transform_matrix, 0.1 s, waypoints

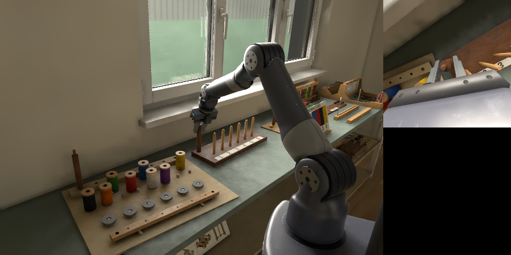R 573 -411 145, 33 -26 -91, -61 -79 0, 31. Base. Camera 120 703 649, 37 -85 -38, -91 -41 1
matrix: 0.719 -0.609 0.334 0.573 -0.550 -0.793 -0.260 -0.411 0.423 0.003 -0.906 0.145; gripper: 0.031
base: 0.000 0.000 0.000

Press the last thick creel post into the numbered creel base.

matrix: 0.720 -0.608 0.335 0.561 -0.551 -0.794 -0.258 -0.401 0.423 0.001 -0.906 0.184
